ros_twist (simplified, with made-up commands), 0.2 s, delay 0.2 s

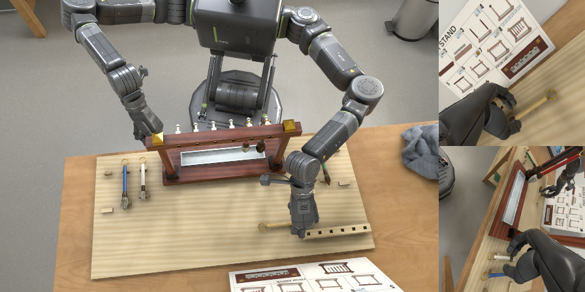R 569 -203 145, 34 -37 -86, 18 93 -33, 23, tips 15 28 124, 23 66 125, 6 66 125, -10 40 66, -22 39 60. L 705 295 55, -2 5 -100, -95 -30 1, 32, tips 15 -23 124, 24 -70 125, 6 -70 125, -10 -40 66, -22 -39 60. Base. Camera 957 131 1090, -40 -10 -91, -20 98 -2

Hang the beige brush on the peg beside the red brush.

right_twist: {linear: {x: 0.114, y: -0.182, z: -0.050}, angular: {x: 0.19, y: 0.52, z: 0.10}}
right_gripper: {position: 0.023}
right_thumb: {thumb_x: 0.000, thumb_y: 0.000, thumb_z: 0.000}
right_index: {index_x: 0.000, index_y: 0.000, index_z: 0.000}
right_middle: {middle_x: 0.000, middle_y: 0.000, middle_z: 0.000}
right_ring: {ring_x: 0.000, ring_y: 0.000, ring_z: 0.000}
right_little: {little_x: 0.000, little_y: 0.000, little_z: 0.000}
left_twist: {linear: {x: 0.000, y: -0.002, z: 0.001}, angular: {x: 0.00, y: 0.00, z: 0.00}}
left_gripper: {position: 0.032}
left_thumb: {thumb_x: 0.000, thumb_y: 0.000, thumb_z: 0.000}
left_index: {index_x: 0.000, index_y: 0.000, index_z: 0.000}
left_middle: {middle_x: 0.000, middle_y: 0.000, middle_z: 0.000}
left_ring: {ring_x: 0.000, ring_y: 0.000, ring_z: 0.000}
left_little: {little_x: 0.000, little_y: 0.000, little_z: 0.000}
cmd_vel: {linear: {x: 0.000, y: 0.000}, angular: {z: 0.00}}
